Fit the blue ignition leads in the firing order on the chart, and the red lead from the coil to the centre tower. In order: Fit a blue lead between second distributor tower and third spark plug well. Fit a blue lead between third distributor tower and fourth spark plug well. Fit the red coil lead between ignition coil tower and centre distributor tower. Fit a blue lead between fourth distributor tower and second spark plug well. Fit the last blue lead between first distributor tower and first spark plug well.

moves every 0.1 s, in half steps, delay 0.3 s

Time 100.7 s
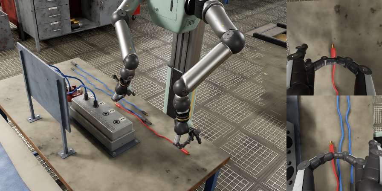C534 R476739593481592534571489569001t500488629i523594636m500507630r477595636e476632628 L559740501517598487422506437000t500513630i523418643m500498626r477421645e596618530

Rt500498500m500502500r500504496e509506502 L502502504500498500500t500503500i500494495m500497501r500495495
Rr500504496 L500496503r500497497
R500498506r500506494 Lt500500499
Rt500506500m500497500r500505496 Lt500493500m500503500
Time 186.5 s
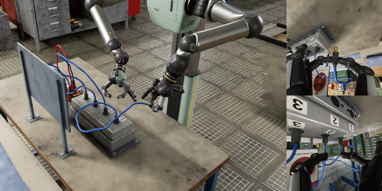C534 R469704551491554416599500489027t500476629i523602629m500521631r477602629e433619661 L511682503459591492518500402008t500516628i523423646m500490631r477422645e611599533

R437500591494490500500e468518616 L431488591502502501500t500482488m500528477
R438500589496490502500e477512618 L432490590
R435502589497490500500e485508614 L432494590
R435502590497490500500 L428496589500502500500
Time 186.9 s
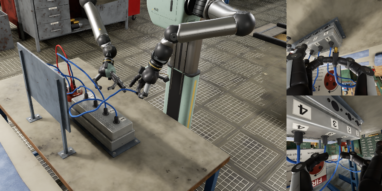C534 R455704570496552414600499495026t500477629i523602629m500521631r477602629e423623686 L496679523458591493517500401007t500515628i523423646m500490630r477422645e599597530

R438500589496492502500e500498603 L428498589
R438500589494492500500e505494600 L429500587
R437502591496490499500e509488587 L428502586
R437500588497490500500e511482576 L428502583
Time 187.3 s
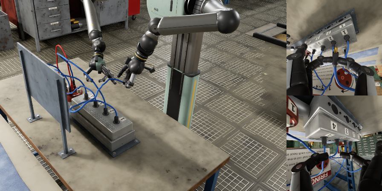C534 R442705589502550413600500502026t500477629i523602629m500521631r477602629e421623711 L481679542459591493516500401007t500515628i523423646m500490630r477422645e581594529

R437500588497492500500e518492580 L426504584
R439500588497492500500e520496571 L428504583
R441502589497490500500 L428506583500500503500
R438500586497490500500 L428510583499502507500e404508543
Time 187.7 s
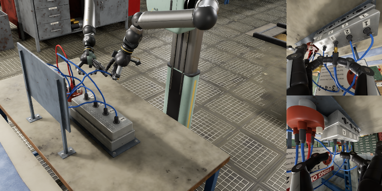C534 R428705608508547412600500509026t500477629i523602629m500521631r477602629e425620730 L464680560459591493516500401007t500515628i523423646m500490630r477422645e558593533

R439500585497492500500 L427516577498502509500t500484489m500526480r500501501e412512546
R441500586497492500500 L428526570498502514500t500483489m500527479e422528544
R441502586496490499500 L427536566499504520500t500482488m500528478e439544537
R439500585496490499500 L431548554496506529500e456558526
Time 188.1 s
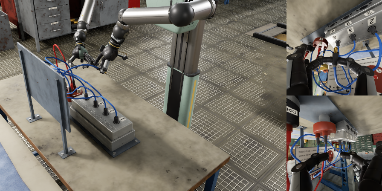C534 R414706628514545412599500515026t500477629i523602629m500521631r477602629e429618742 L448683578456589493516500401007t500515628i523423646m500490630r477422645e538594542

R442500585498490499500 L436558543495506536500e474568517
R443500583497492500500 L447558531497506540500e491568508
R444498579497492500500 L459550520497506540500
R451498571497492500500 L472538508495504536500
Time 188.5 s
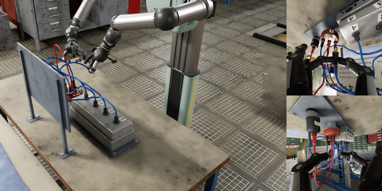C534 R400706647521543412597499522026t500477629i523602629m500521631r477602629e431617747 L431693591439579493512500401007t500515628i523423646m500490630r477423646e527606549

R459498560497494500500 L483526501496502531500
R469500550500496500500 L490518496496500529500
R478498537500496500500 L494516495498500527500
R490498518 L493514496499500526500e499536510
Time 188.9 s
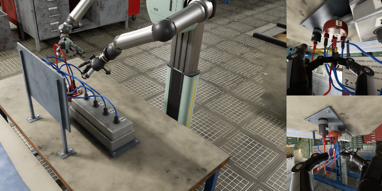C534 R389706663525541413596500528026t500477629i523602629m500521631r477602629e432620747 L423702595421561493509500400007t500515628i523423646m500490630r477423646e527617550

R499498504 L493516496497500524500e504550511
L493514496497500524500e504558514
L493514496497500524500t500484490m500525481e505562518
L491512498499500526500t500483488m500528478e506564524
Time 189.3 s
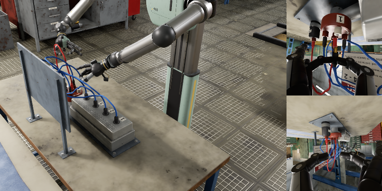C534 R386707668527541413595499530026t500477629i523602629m500521631r477602629e432622746 L420705594411546492509500400007t500515628i523423646m500490630r477423646e528625551

L493514499497500524500e505566528
L493512499497500521500e505560528
L494510500498500517500e505548525
L498504499498500511500e500528518
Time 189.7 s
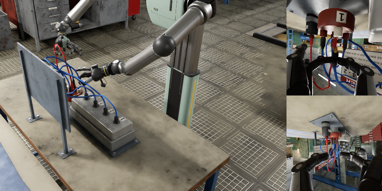C534 R386707668527541413596500530026t500477629i523602629m500521631r477602629e432622746 L417708593405530491509500400007t500515628i523423646m500490630r477423646e530638556

hold
Lt500484489m500526480
Lt500486491m500524483
Lt500487492i500501500m500521485
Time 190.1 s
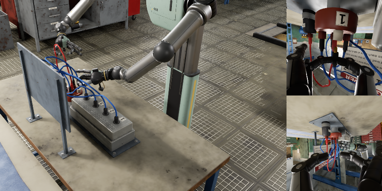C534 R386707668527541413596500529026t500477629i523602629m500521631r477602629e432622746 L416710593403521491509500400007t500515627i523423646m500490630r477423646e530645559

Lt500489494m500519488r500501500
R504498498 L504498498t500491495i500501500m500516490
R505496497 L505498497t500492496m500514492
R505496497 Li500499500r500499500
R504496498 Lt500492495m500514491
hold
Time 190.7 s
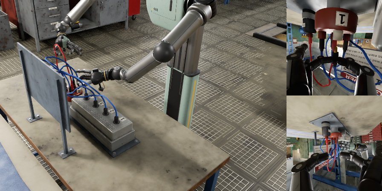C534 R386707667527541413596500530026t500477629i523602629m500521631r477602629e431622746 L416710593403521491509500400008t500515628i523424646m500490631r477424646e530645559

Lt500491495m500515490
Lm500516490
Lt500492495m500514491
Lt500490494m500517488r500499499
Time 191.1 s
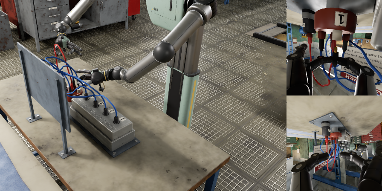C534 R386707667527541413596500529026t500477629i523602629m500521631r477602629e431621746 L416710593403521491509500400008t500516628i523423646m500490631r477423646e530645559

Lt500492495m500514491
hold
hold
L503504500t500491495m500516490
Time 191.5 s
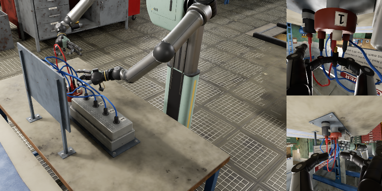C534 R386707667527541413596500530026t500477629i523602629m500521631r477602629e431621746 L416710593403521491509500400008t500516628i523423646m500490631r477423645e530645559

L504512501497500500500t500492496m500514491
L504516501496500499500e506522511
L504516501e511526509
L506514500e509522508
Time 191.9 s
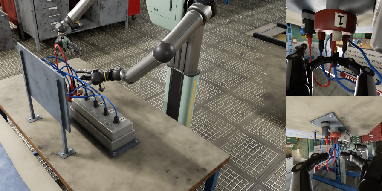C534 R386707667527541413596500530026t500477629i523602629m500521631r477602629e431621746 L416711593403521491509499400008t500516628i523423646m500490631r477422645e530646559

L504508501e508518507
L503502500e506512505
hold
Lt500490494i500499499m500517488
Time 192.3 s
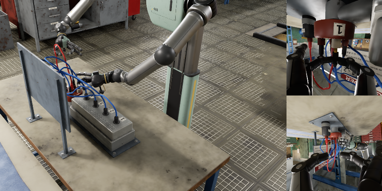C534 R386706667527541413596500529026t500477629i523602629m500521631r477602629e431621746 L417714593403522490509498400008t500516628i523423646m500490631r477422645e533650561

Lt500491495m500516490r500501500
Lt500488493m500519486
Lt500487492m500522484
Lt500485490m500524481r500499500
Lt500483489m500526479
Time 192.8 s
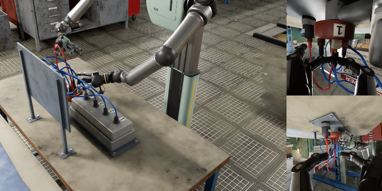C534 R386707667527541413596500529026t500477629i523602629m500521631r477602629e431621746 L417714593403522491509498400008t500516628i523422645m500490631r477423645e533651561

Lt500482488m500528477
hold
L504500501
L504500501500500497500
L504504501498500496500
L504510501498500496500
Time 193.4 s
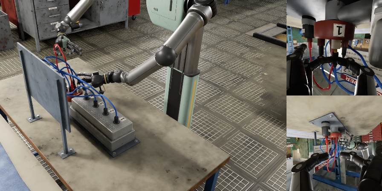C534 R386707667527541413596500530026t500477629i523602629m500521631r477602629e431621746 L417714593403522491509498400007t500515628i523422645m500490631r477422645e533651561

L506516502
L504518501
L507520501
L507522501
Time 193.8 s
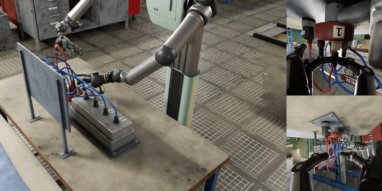C534 R386706667527541413596500529026t500477629i523602629m500521631r477602629e431621746 L416716593403524490510497400007t500515628i523422645m500490631r477422645e533651561

L507524501
hold
hold
L504510501
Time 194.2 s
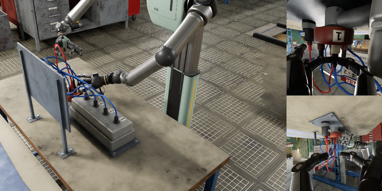C534 R386706667527541413596500530026t500477629i523602629m500521631r477602629e431622746 L416717593403523490510498400007t500515627i523422645m500490631r477422645e533652562

L504504501
L504500501
L503494500
hold
Lt500484490i500501501m500527479r500501500
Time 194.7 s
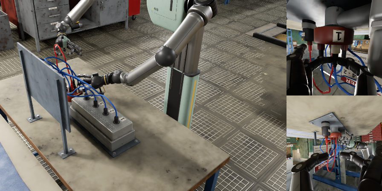C534 R386707667527541413596500530026t500477629i523602629m500521631r477602629e431622746 L416717593403524490509497400007t500515627i523422645m500490631r477422645e533652562

Lt500487492i500503502m500522483r500503501
Lt500491495i500506502m500518488r500505502
Lt500494497i500503501m500512493r500503501
L503496500t500498499i500499499m500505498r500499500
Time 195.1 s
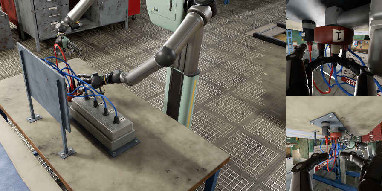C534 R386706667527541413596500529026t500477629i523602629m500521631r477602629e431621746 L416717593404525490509497400007t500515628i523423645m500490631r477423645e533651561

L503498500t500500499i500496498m500501500r500497499
Lt500500499m500500499
L506498500t500500499m500500499
L516494500t500501500i500499500
L527488502t500503500i500498499m500498500r500498499
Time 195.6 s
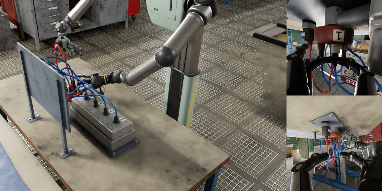C534 R386706667527541413596500529026t500477629i523602629m500521631r477602629e431621746 L417717593403524490509497400010t500517628i523424645m500489632r477424646e533652561

L540480503t500506500i500491496m500492499r500490495
L549472505t500504501i500484491m500493500r500484491e532498472
L556458503t500502501i500485492r500484490e539492465
L564448500t500499501i500487491r500485490
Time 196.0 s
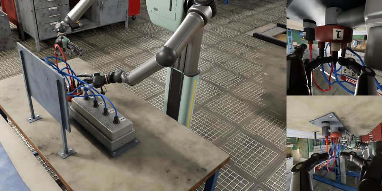C534 R386707667527541413596500530026t500477629i523602629m500521631r477602629e431621746 L420715593404524490509497400013t500518628i523422644m500488631r477422645e536650558

L575452483501502498500i500490492r500489492e559478451
L586466466501504498500i500495496e581482446
L592482450501504498500i500494495r500497497e590480448
L591492441501506498500r500498498e602482456
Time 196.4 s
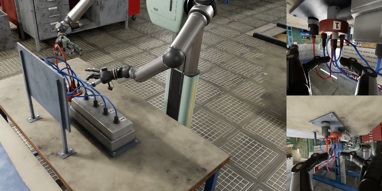C534 R386706667527541413596500530026t500477629i523602629m500521631r477602629e431621746 L432706594404525491509497400022t500521628i523404635m500482631r477403634e546647548

L588496441500506497500e602476462
L589500440501506496500e604474469
L587498440501506496500i500499499e606472476
L587498440501506496500e601464482
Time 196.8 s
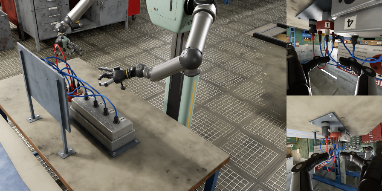C534 R386706667527541413596500530026t500477629i523602629m500521631r477602629e431621746 L452703582404528494505498400021t500520629i523399630m500482631r477398630e568642538

L589498440501506496500
L589498440500506497500e600460497
L587500440500506497500e597462505
L589500440501506496500i500498498
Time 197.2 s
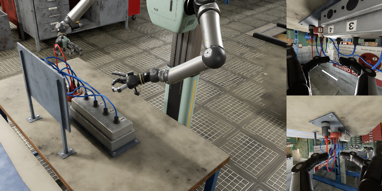C534 R386706667527541413596500530026t500477629i523602629m500521631r477602629e431622746 L471703569405531498501498400021t500520629i523398630m500482631r477398629e591634534

L588498439501506496500
L588500439501506496500
L587500440501506496500
L585500442500506497500
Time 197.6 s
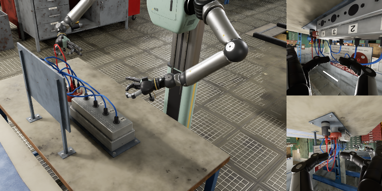C534 R386706667527541413596500530026t500477629i523602629m500521631r477602629e431622746 L490704556406535503497499400021t500520629i523399630m500482631r477398629e612625535

L584500443500506497500
L581500443501506496500
L572498451501506496500
L560498459500504497500
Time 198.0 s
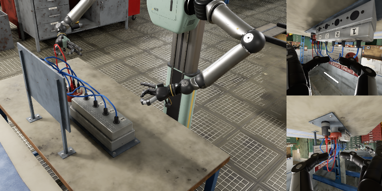C534 R386706667527541413596500530026t500477629i523602629m500521631r477602629e431622746 L509704542408538507492499400021t500520629i523399631m500482631r477398629e627617541

L549500465498504499500
L538500475
L520500489
L507500498501500498500
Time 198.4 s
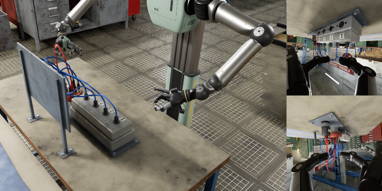C534 R386706667527541413596500530026t500477629i523602629m500521631r477602629e431622746 L523704532409540510489500401021t500520629i523399631m500482631r477398629e634613545

hold
hold
hold
L502498501
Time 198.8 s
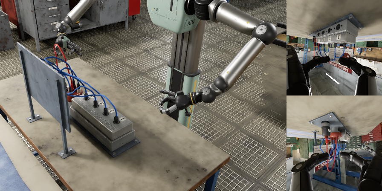C534 R386706667527541413596500530026t500477629i523602629m500521631r477602629e431622746 L527704529409541511488501401021t500520629i523399631m500482631r477398629e635613546

hold
L499498502
hold
hold
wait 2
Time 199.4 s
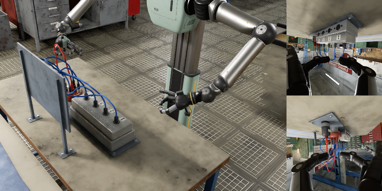C534 R386706667527541413596500530026t500477629i523602629m500521631r477602629e431622746 L527704530409541511488501401021t500520629i523399631m500482631r477398629e635613546

hold
hold
hold
hold
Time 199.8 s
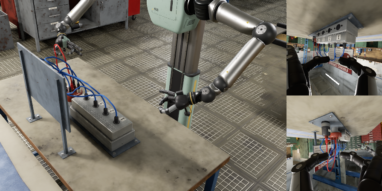C534 R386706667527541413596500530026t500477629i523602629m500521631r477602629e431622746 L527704530409541511488501401021t500520629i523399631m500482631r477398629e635613546

hold
hold
hold
hold
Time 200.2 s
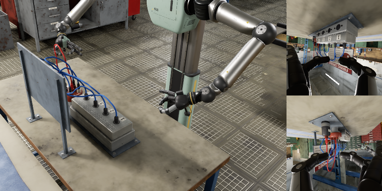C534 R386706667527541413596500529026t500477629i523602629m500521631r477602629e431622746 L527704530409541511488501401021t500520629i523399631m500482631r477398629e635613546

done
